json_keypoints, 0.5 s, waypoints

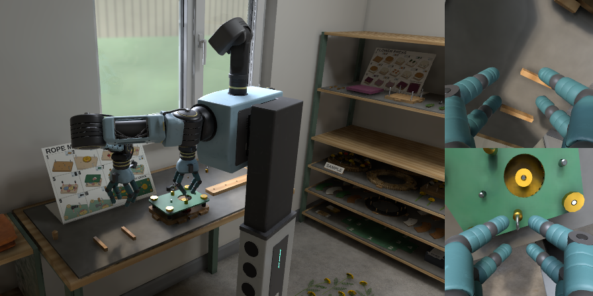R 258 20 128, 0 0 -100, -52 -86 0, 20, tips 19 -18 131, 19 18 131, -19 16 131, -19 -17 131. L 378 240 125, 1 0 -100, -96 -27 0, 41, tips 19 29 131, 19 -29 131, -19 -29 131, -19 29 131. Base. Camera -686 1075 820, 56 -76 -34, -79 -61 4
{"right": {"points": [257.5, 20.2, 248.3, 267.8, 37.1, 128.3, 247.3, 3.3, 128.2], "thumb": [18.8, -17.9, 130.8], "index": [18.6, 17.8, 130.9], "middle": [-18.6, 16.5, 130.9], "ring": [-18.6, -16.6, 130.7]}, "left": {"points": [377.6, 240.2, 244.6, 348.7, 231.3, 124.5, 407.8, 248.0, 124.7], "thumb": [18.8, 28.7, 131.3], "index": [18.6, -28.9, 130.9], "middle": [-18.6, -28.7, 130.9], "ring": [-18.6, 28.5, 130.7]}, "base": [0.0, 0.0, 0.000]}

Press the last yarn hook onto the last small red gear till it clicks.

{"right": {"points": [365.3, -67.7, 300.2, 381.1, -55.9, 180.1, 349.3, -80.9, 180.3], "index": [18.6, 18.4, 131.0], "middle": [-18.6, 17.2, 131.1], "ring": [-18.6, -17.4, 130.9]}, "left": {"points": [377.9, 239.5, 244.6, 349.0, 230.8, 124.5, 408.0, 247.5, 124.8], "index": [18.6, -28.8, 130.9], "middle": [-18.6, -27.9, 131.3], "ring": [-18.6, 28.8, 130.6]}}
